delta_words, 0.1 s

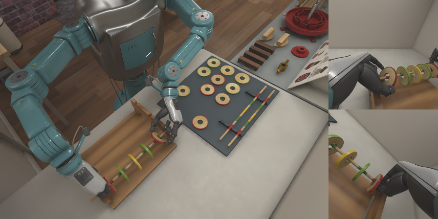R -230 636 145, 0 100 0, 71 0 -70, 0, tips 15 37 124, 16 56 125, 6 44 67. L -56 634 318, -53 64 -56, -72 1 70, 41, tips 16 -8 125, 15 -84 125, 6 -44 66. Base. Camera 742, -6 83 56, 100 7 0

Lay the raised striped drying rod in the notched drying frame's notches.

R right 0t501506498i501495498m500500500 L left 1 down 3 tipleft 1 open 1t500501500i500499500m500500500 B500500500
